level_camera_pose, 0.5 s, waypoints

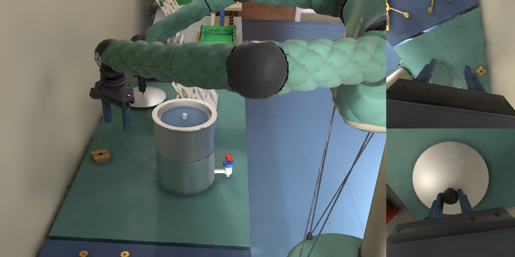R -231 998 2021, 1 100 0, -16 0 -99, 34. L -217 715 1215, 0 100 0, -78 0 63, 67. Base. Camera 1058, 0 52 86, 100 0 0
R442749755501600500484500401034 L446679554500600500422500563067 B500500500

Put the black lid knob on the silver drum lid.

R442752755500600500484500401000
